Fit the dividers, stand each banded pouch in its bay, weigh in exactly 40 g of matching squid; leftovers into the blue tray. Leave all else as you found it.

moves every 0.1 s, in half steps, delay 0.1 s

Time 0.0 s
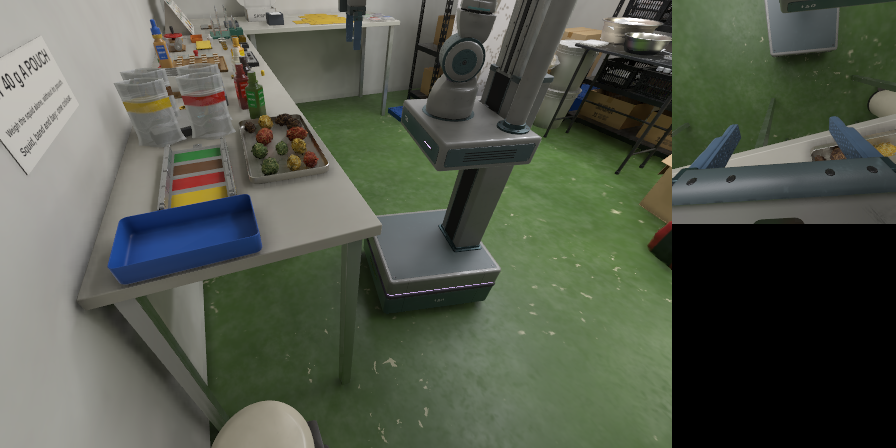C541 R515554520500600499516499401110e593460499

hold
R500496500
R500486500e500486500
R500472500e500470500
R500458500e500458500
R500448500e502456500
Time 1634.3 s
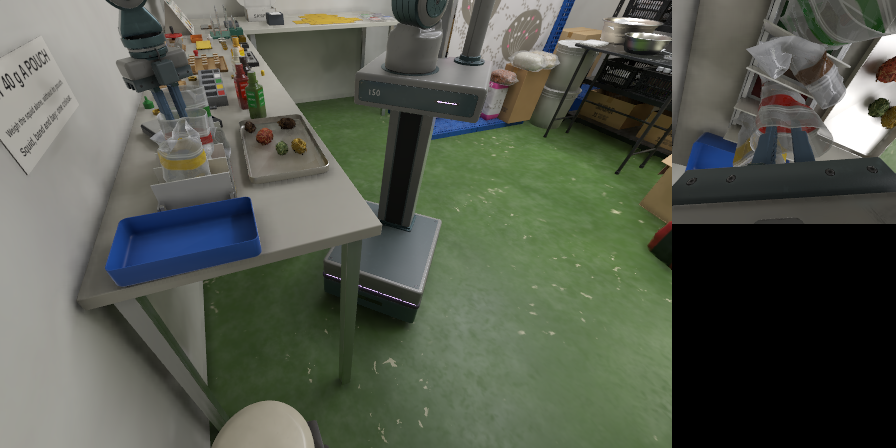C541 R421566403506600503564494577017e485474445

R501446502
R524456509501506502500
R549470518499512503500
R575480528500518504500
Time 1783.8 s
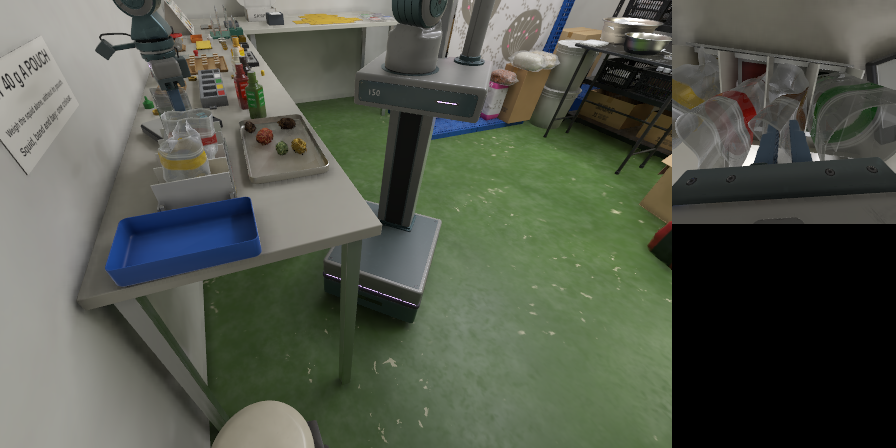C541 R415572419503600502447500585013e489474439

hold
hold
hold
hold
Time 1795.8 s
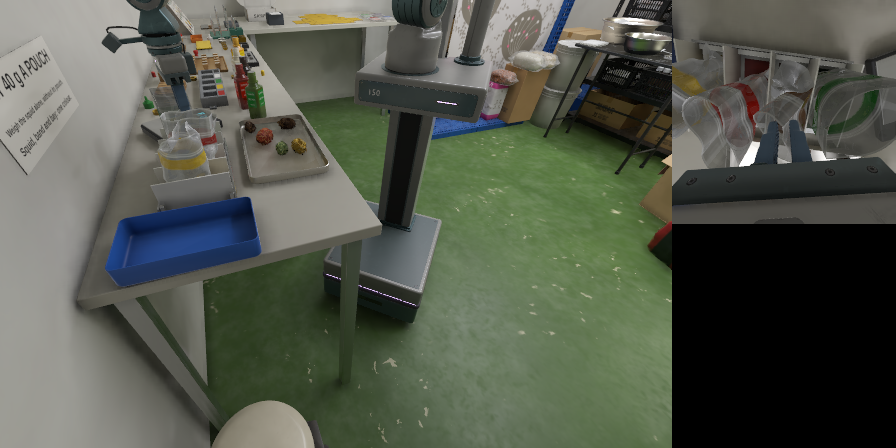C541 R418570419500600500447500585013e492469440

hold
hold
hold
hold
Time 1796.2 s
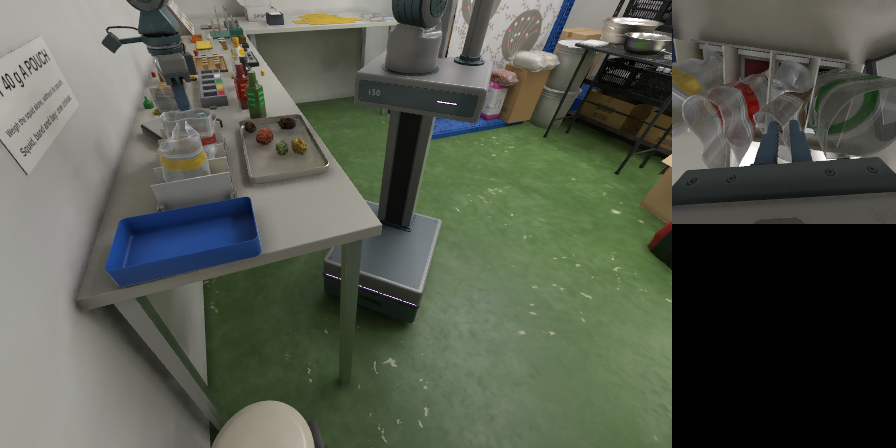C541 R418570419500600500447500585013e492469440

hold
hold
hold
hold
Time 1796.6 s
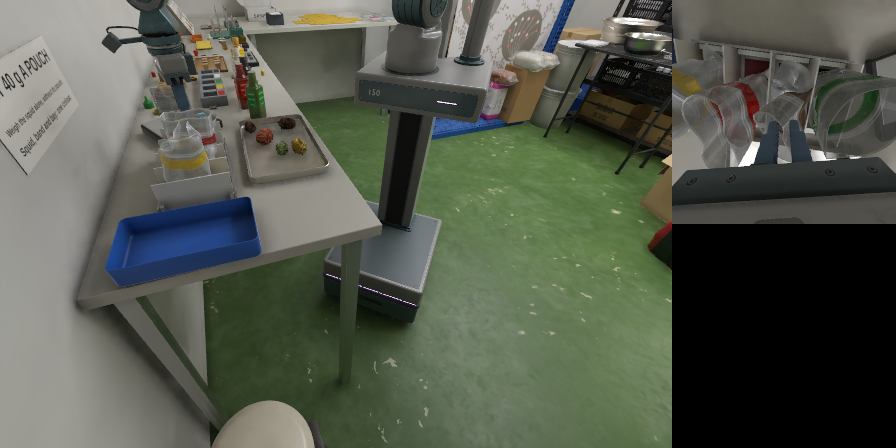C541 R418570419500600500447500585013e492469440

hold
hold
hold
hold
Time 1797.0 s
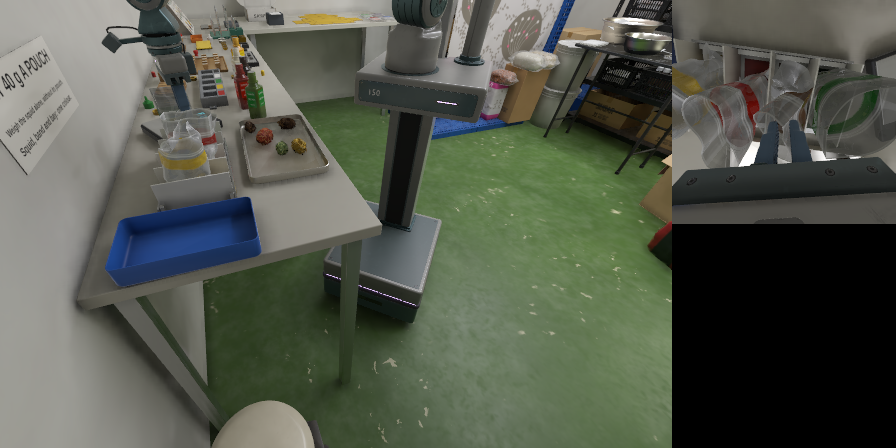C541 R418570419500600500447500585013e492469440

hold
hold
hold
hold
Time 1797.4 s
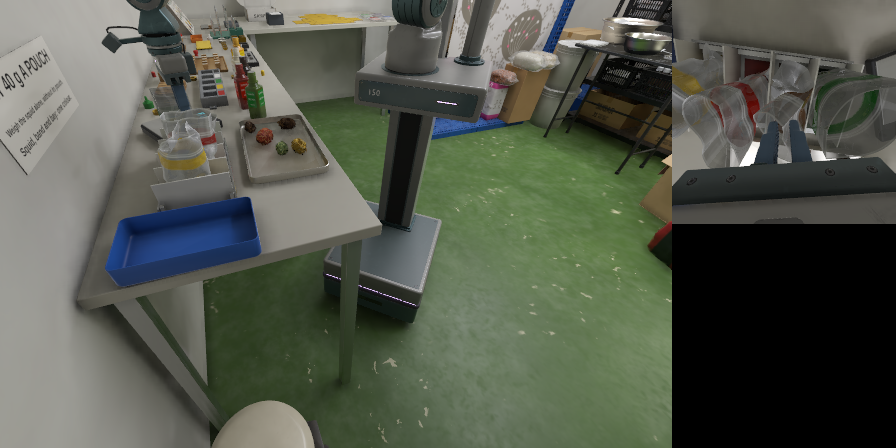C541 R418570419500600500447500585013e492469440

hold
hold
hold
hold
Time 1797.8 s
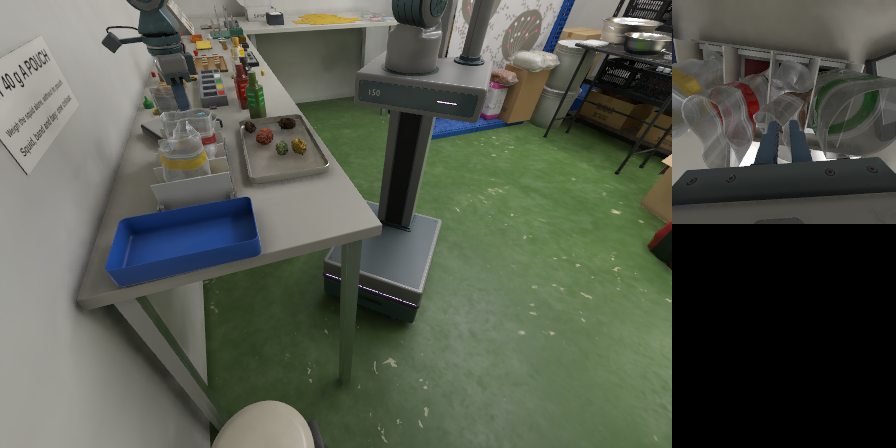C541 R418570419500600500447500585013e492469440

hold
hold
hold
hold
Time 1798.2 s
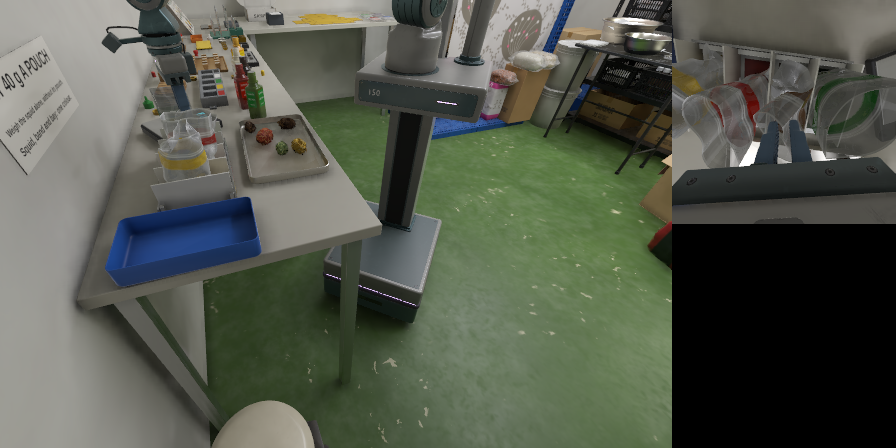C541 R418570419500600500447500585013e492469440

hold
hold
hold
hold
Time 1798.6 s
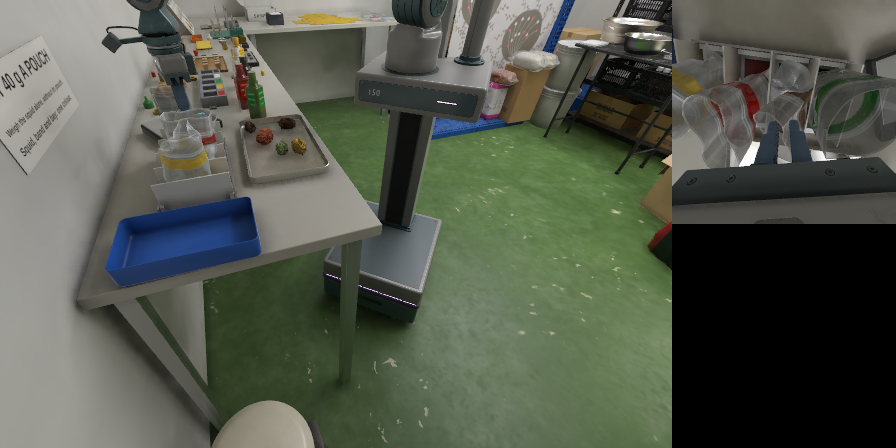C541 R418570419500600500447500585013e492469440

hold
hold
hold
hold
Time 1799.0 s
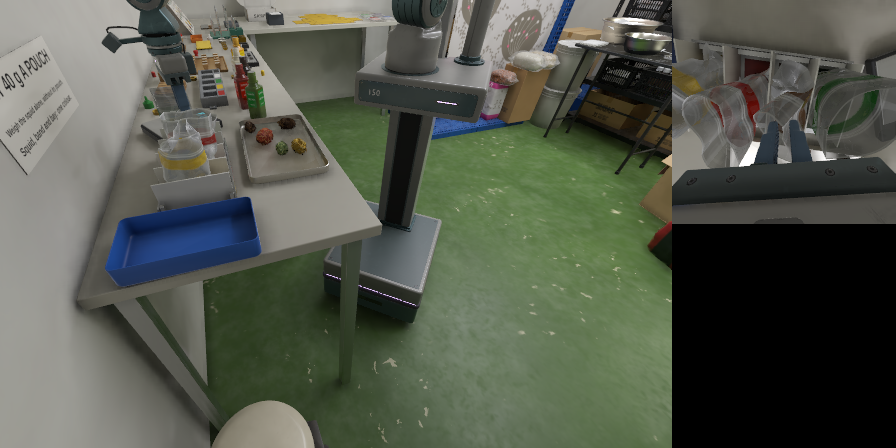C541 R418570419500600500447500585013e492469440

hold
hold
hold
hold
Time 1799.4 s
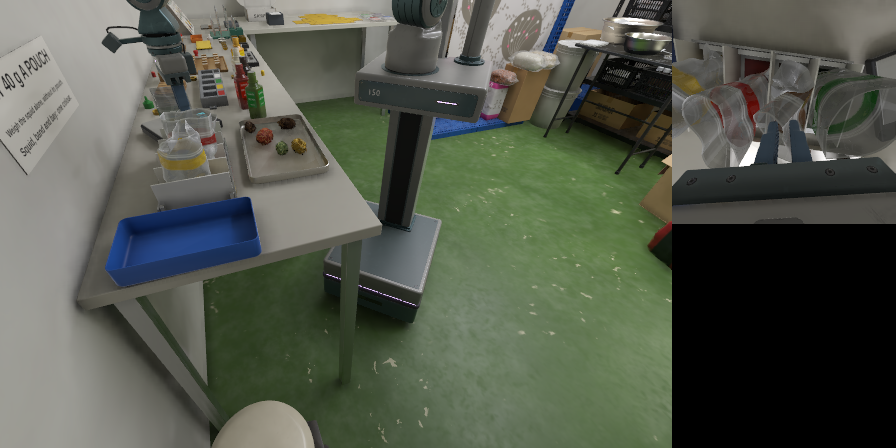C541 R418570419500600500447500585013e492469440

hold
hold
hold
hold
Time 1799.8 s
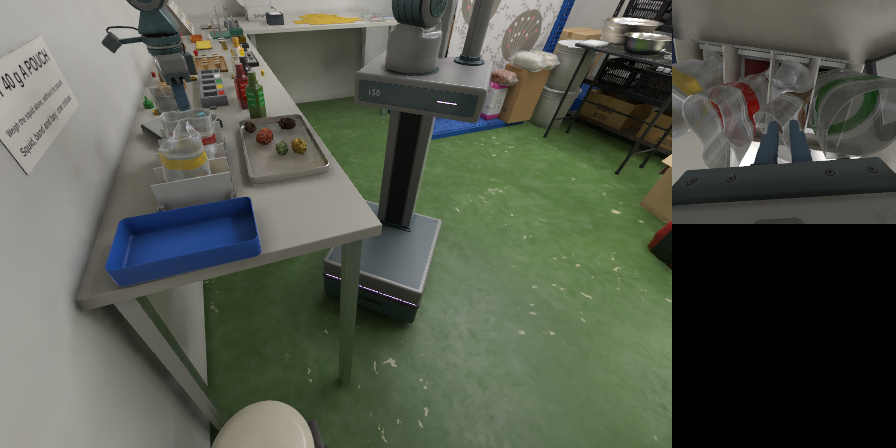C541 R418570419500600500447500585013e492469440

hold
hold
hold
hold
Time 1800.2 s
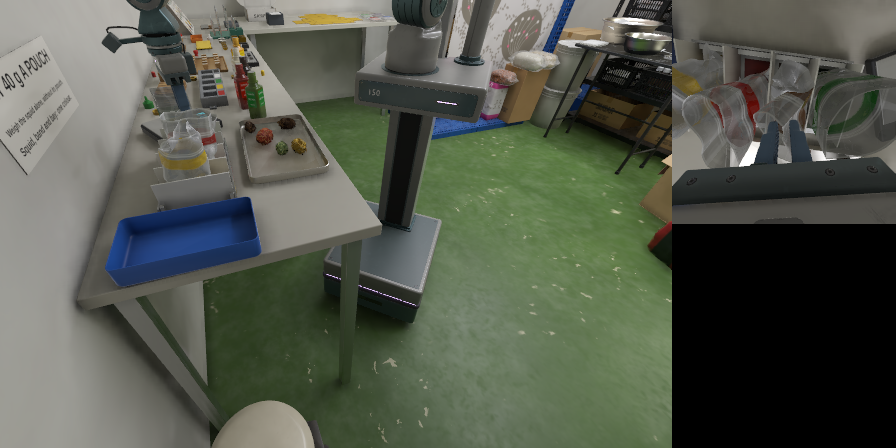C541 R418570419500600500447500585013e492469440

hold
hold
hold
hold
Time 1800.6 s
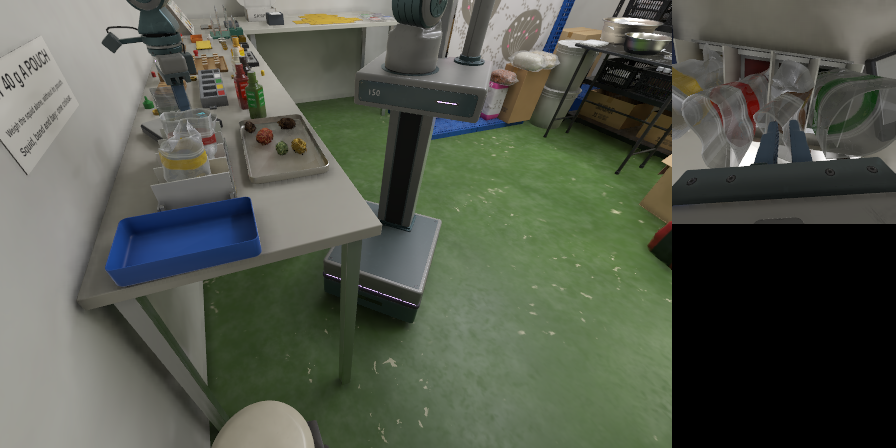C541 R418570419500600500447500585013e492469440

hold
hold
hold
hold
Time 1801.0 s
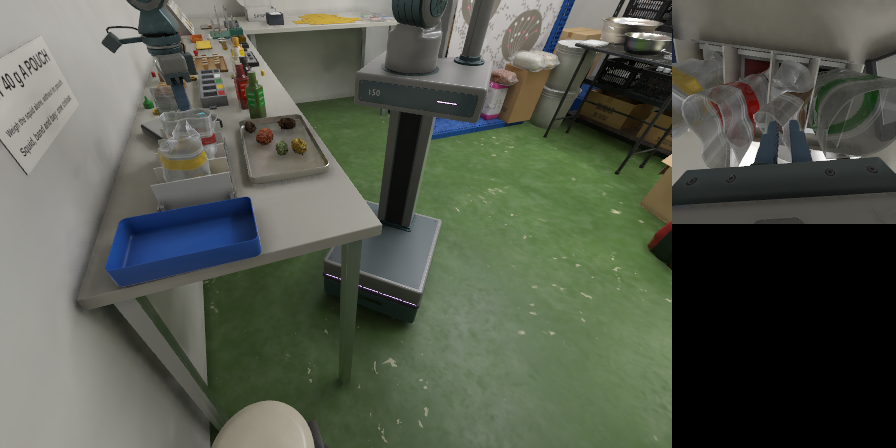C541 R418570419500600500447500585013e492469440

hold
hold
hold
hold
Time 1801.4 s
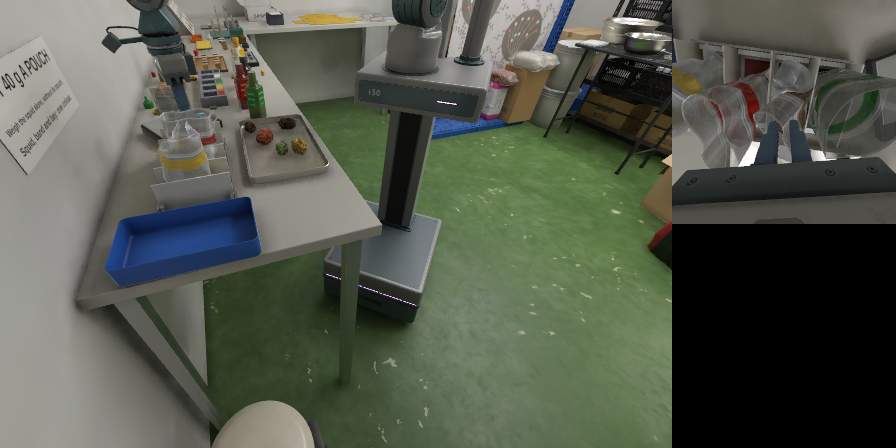C541 R418570419500600500447500585013e492469440

hold
hold
hold
hold
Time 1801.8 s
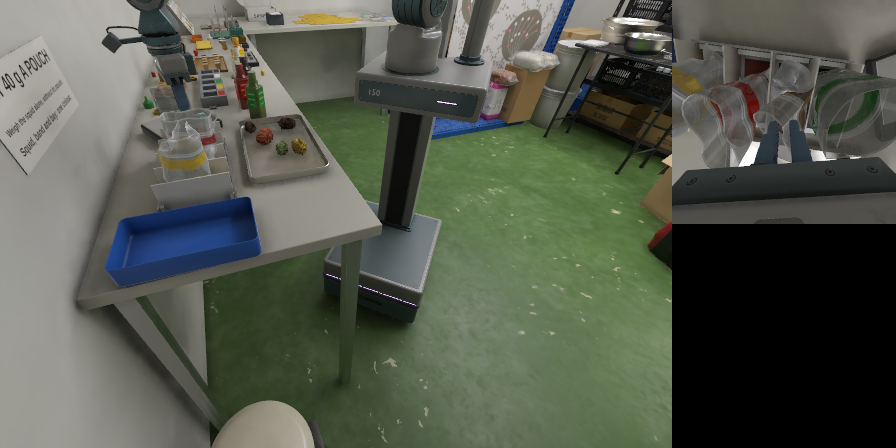C541 R418570419500600500447500585013e492469440

hold
hold
hold
hold
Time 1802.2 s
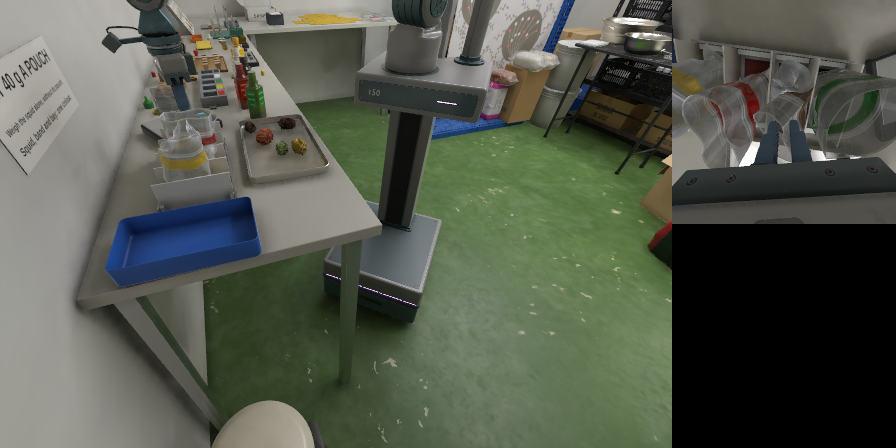C541 R418570419500600500447500585013e492469440

hold
hold
hold
hold
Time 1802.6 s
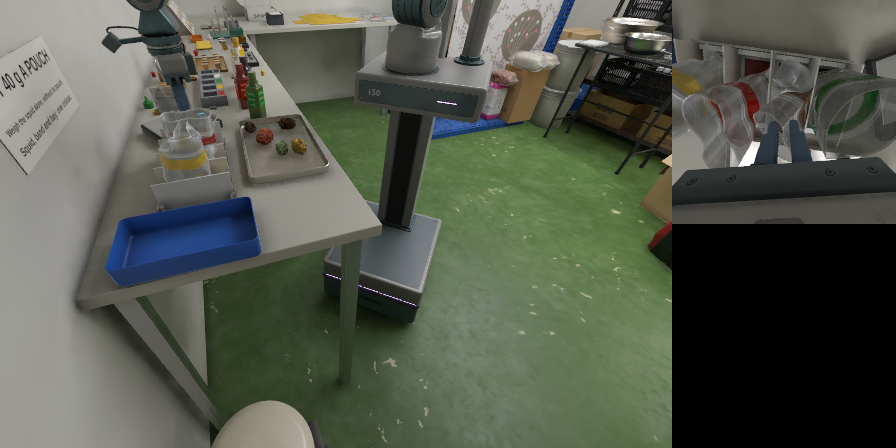C541 R418570419500600500447500585013e492469440

hold
hold
hold
hold
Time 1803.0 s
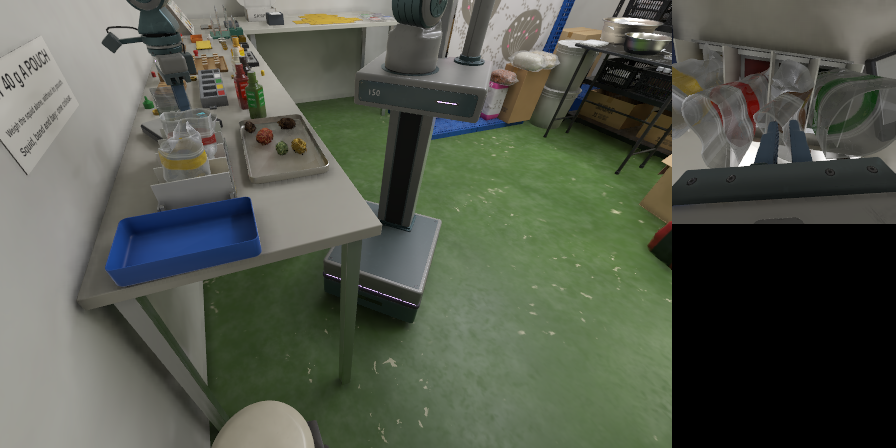C541 R418570419500600500447500585013e492469440

hold
hold
hold
hold
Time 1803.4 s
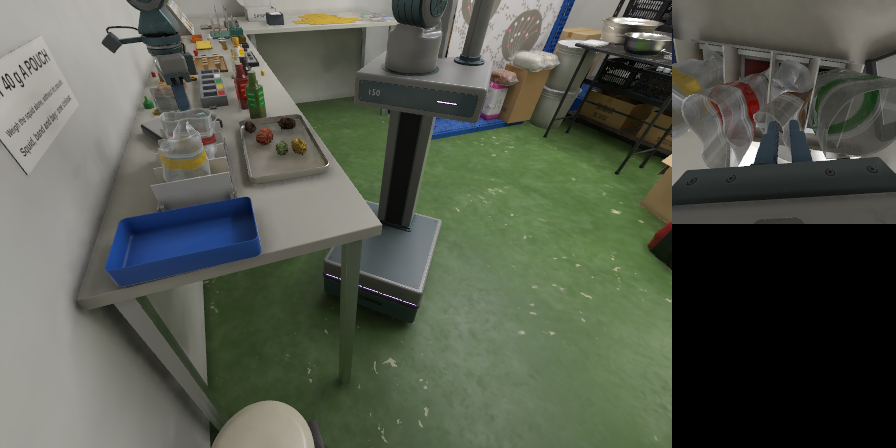C541 R418570419500600500447500585013e492469440

hold
hold
hold
hold
